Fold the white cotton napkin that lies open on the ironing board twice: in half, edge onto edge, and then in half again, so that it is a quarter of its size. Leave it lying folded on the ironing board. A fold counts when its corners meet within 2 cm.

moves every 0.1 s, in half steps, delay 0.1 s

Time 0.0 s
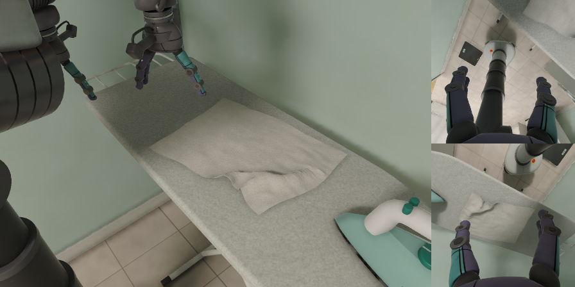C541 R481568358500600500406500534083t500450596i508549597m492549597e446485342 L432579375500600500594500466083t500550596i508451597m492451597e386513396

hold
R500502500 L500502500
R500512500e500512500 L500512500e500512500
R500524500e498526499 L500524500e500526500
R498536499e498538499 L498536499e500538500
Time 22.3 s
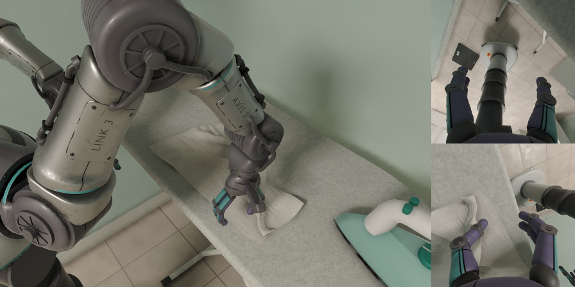C541 R504618338485599495408484463042t500473596i508526597m492526597e484531320 L432622375500600500594500466083t500550596i508451597m492451597e386556396

R508498603504508495500e499516566
R508498606507508495500e499520563
R508498606507508495500
R509498604507508495500
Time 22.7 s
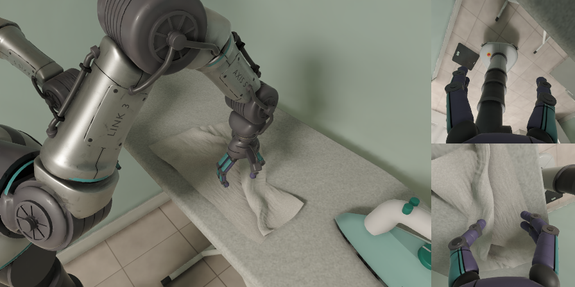C541 R505618359488599499406488468045t500472596i508527597m492528597e484534333 L432622375500600500594500466083t500550596i508451597m492451597e386556396

R508498606505508497500
R508498606505508497500
R509498604505508494500
R511496606505508494500
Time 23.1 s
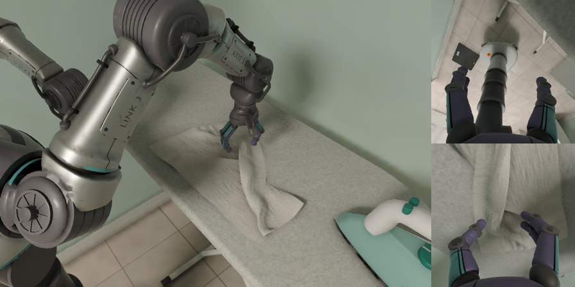C541 R507617382491600503404492474045t500472596i508527597m492528597e483541346 L432622375500600500594500466083t500550596i508451597m492451597e386556396

R511496606507508495500
R510498597505506497500
R507498585505506497500
R506496563
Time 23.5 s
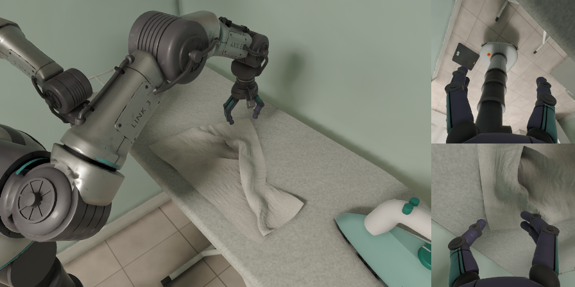C541 R510617404495600506402496479045t500472596i508527597m492528597e482555358 L432622375500600500594500466083t500550596i508451597m492451597e386556396

R504496544502502497500
R503498522502502497500
hold
hold
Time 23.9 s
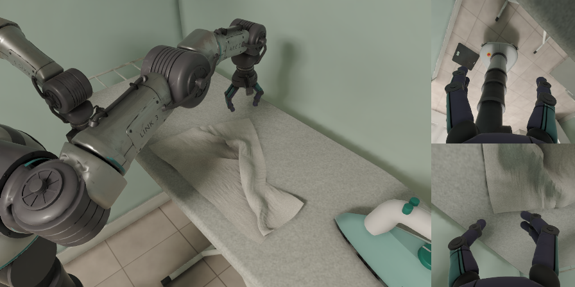C541 R511617414497600508402498481045t500472596i508527597m492528597e482568364 L432622375500600500594500466083t500550596i508451597m492451597e386556396

hold
hold
R500508500500498500500
R500520500500496500500
R501530498500494500500
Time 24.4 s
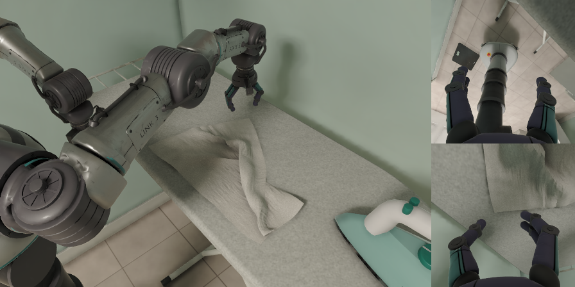C541 R511618414497600508402499481045t500472596i508527597m492528597e482568364 L432622375500600500594500466083t500550596i508451597m492451597e386556396

R500534497498494499500
R498536499498494499500
R498536499498494499500
R501530498500494500500
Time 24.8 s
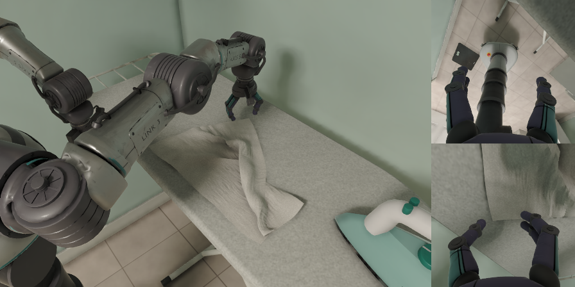C541 R510625414497600507403499476045t500472596i508527597m492528597e482572364 L432622375500600500594500466083t500550596i508451597m492451597e386556396

R501524498500496500500
R500514500
hold
R498500499
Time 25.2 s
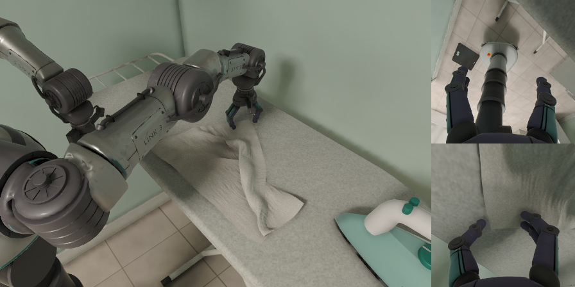C541 R511630414497600507404499474045t500472596i508527597m492528597e483576365 L432622375500600500594500466083t500550596i508451597m492451597e386556396

hold
hold
hold
R500500500
R500502500
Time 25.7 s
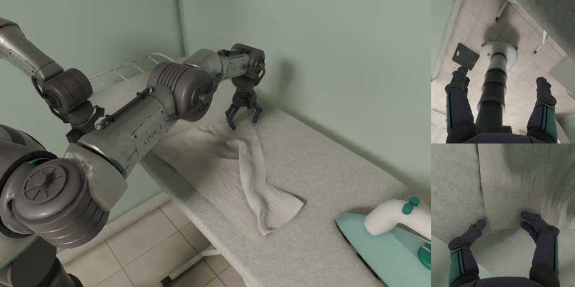C541 R511630414497600507404499474045t500472596i508527597m492528597e483575365 L432622375500600500594500466083t500550596i508451597m492451597e386556396

R500504500
R500506500
hold
hold
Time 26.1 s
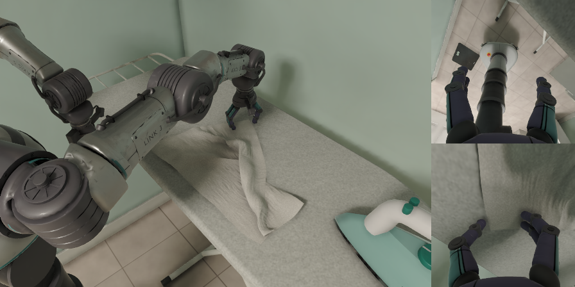C541 R511631414497600507404499474045t500472596i508527596m492528597e483576365 L432621375500600500594500466083t500550596i508451597m492451597e386556396

Rt500502500i500498501m500498500
Rt500505500i500495501m500495500
hold
Rt500505500m500495500
Rt500505500i500495500m500495500
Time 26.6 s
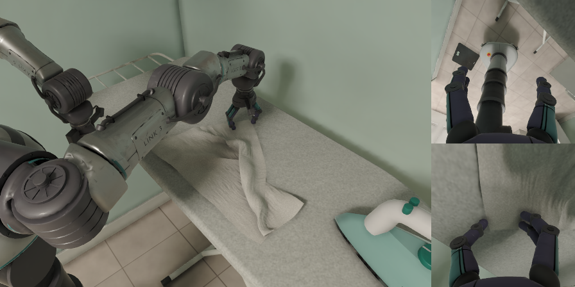C541 R510631414497600507404499474039t500475596i508527596m492524597e483576365 L432621375500600500594500466083t500550596i508451597m492451597e386556396

Rt500505500m500495500
Rt500505500m500495500
Rt500505500m500495500
Rt500505500m500495500
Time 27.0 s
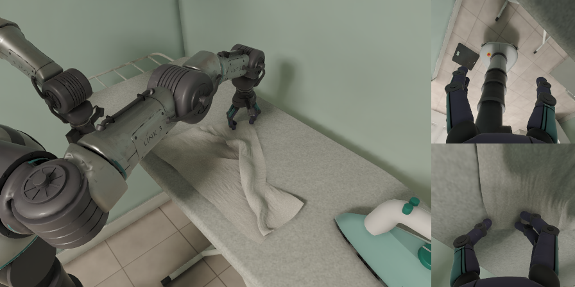C541 R510631414497600507404499474032t500480596i508527596m492519597e483576365 L432621375500600500594500466083t500550596i508451597m492451597e386556396

Rt500505500i500500501m500495500
Rt500506500m500495500
Rt500506500m500495500
Rt500506500m500495500
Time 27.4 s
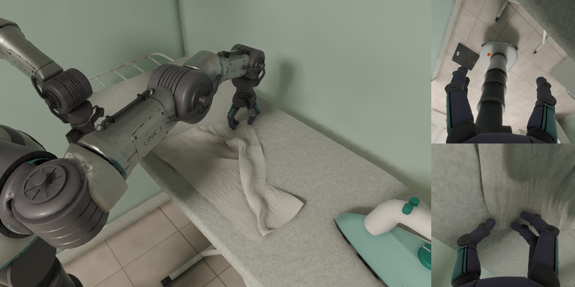C541 R511631414497600507404499474024t500485596i508527597m492513597e483576365 L432621375500600500594500466083t500550596i508451597m492451597e386556396

Rt500506500m500495500
Rt500506500m500495500
R500504500t500506499m500495500
Rt500507499i500499500m500495500
